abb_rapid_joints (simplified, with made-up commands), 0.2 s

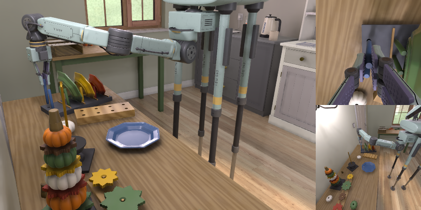R joints -5 102 86 63 81 99 27, 792 -289 151, 0 0 -100, -100 -8 0, 9. Torso joints 616. Base. Camera 1159 877 499, -61 -69 -38, -75 66 0
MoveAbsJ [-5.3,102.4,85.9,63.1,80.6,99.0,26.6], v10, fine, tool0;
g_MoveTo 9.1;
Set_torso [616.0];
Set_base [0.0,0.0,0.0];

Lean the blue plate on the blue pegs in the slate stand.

MoveAbsJ [-5.7,101.4,86.4,63.9,81.1,98.0,26.4], v20, fine, tool0;
g_MoveTo 0.3;
